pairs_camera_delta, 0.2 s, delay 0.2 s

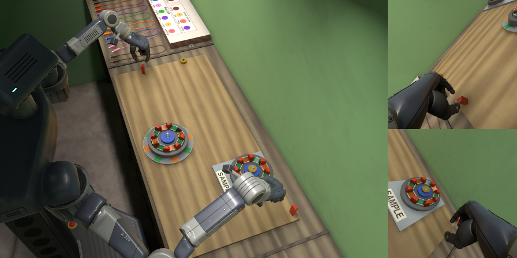R 225 226 1180, 4 67 75, 72 -53 44, 12, tips 15 28 124, 15 66 125, 7 43 74, -10 40 66, -21 39 60. L -235 -313 1663, -1 62 78, -100 0 -1, 12, tips 15 -28 124, 15 -66 126, 6 -43 74, -10 -40 66, -22 -39 59. Base. Camera 2011, 0 -62 -79

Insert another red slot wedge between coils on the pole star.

R: position x=+103 y=+16 z=+41 rotation rx=-3.7 ry=+13.2 rz=+11.5 grip=-1 thumb thumb_x=+0 thumb_y=+0 thumb_z=+0 index index_x=+0 index_y=+0 index_z=+0 middle middle_x=+0 middle_y=+0 middle_z=+0 ring ring_x=+0 ring_y=+0 ring_z=+0 little little_x=+0 little_y=+0 little_z=-1 | L: position x=+0 y=+0 z=+0 grip=+1 thumb thumb_x=+0 thumb_y=+0 thumb_z=+0 index index_x=-1 index_y=+1 index_z=+0 middle middle_x=+0 middle_y=+0 middle_z=+0 ring ring_x=+0 ring_y=+0 ring_z=+0 little little_x=+1 little_y=+0 little_z=+0 | base forward=+0 left=+0 turn_left=+0.0
